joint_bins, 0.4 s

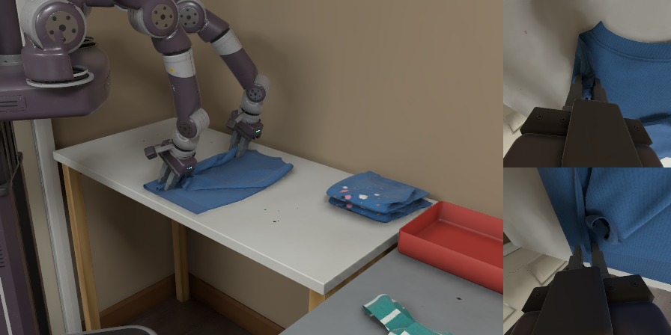R joints -22 40 84 45 62 35 -71, 272 20 24, -30 43 -85, 48 -71 -52, 20. L joints -8 79 21 45 -21 52 57, 499 194 31, -21 32 -92, 52 -77 -38, 22. Torso joints 849. Base. Camera 195 -1341 624, 20 90 -38, 97 -22 0

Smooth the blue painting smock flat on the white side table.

134 116 131 137 121 125 128 53 129 117 133 136 134 118 124 58 128 128 128 128
